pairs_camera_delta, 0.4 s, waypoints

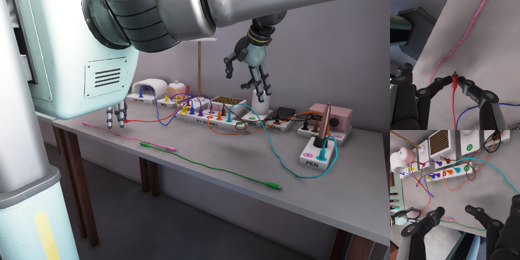R 134 -160 789, -22 58 79, 74 62 -25, 39, tips 0 -30 145, 23 102 129, 0 28 147, -23 102 129. L -292 -46 1001, 10 94 33, 3 -33 94, 7, tips 0 13 144, 23 -86 142, 0 -12 146, -23 -86 142. Base. Camera 1180, -1 -92 -39

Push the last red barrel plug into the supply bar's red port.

R: position x=-101 y=-17 z=+54 rotation rx=+0.1 ry=-0.1 rz=+0.1 grip=+1 thumb thumb_x=+0 thumb_y=-1 thumb_z=+0 index index_x=+0 index_y=+0 index_z=+0 middle middle_x=+0 middle_y=+0 middle_z=+0 ring ring_x=+0 ring_y=-1 ring_z=+1 | L: position x=+51 y=-60 z=-7 rotation rx=-4.0 ry=+30.9 rz=-9.6 grip=-7 thumb thumb_x=+0 thumb_y=-7 thumb_z=-3 index index_x=+0 index_y=+0 index_z=+0 middle middle_x=+0 middle_y=+11 middle_z=-4 ring ring_x=+0 ring_y=-3 ring_z=-2 | base forward=+0 left=+0 turn_left=+0.0
